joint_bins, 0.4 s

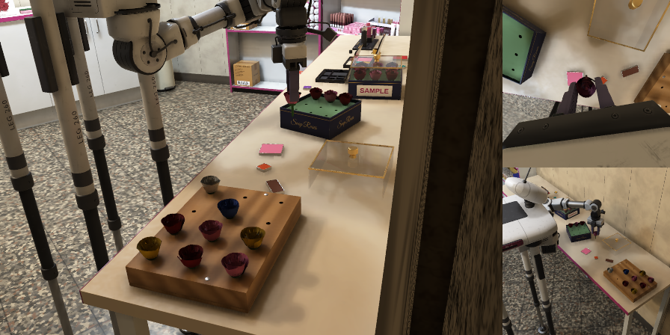R joints -71 99 74 122 74 98 95, 627 58 167, 0 -1 -100, 53 -85 1, 32. Torso joints 639. Base. Camera 1050 -928 510, -43 78 -44, 89 46 -6

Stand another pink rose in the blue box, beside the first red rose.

97 133 139 100 131 123 188 68 128 128 128 128
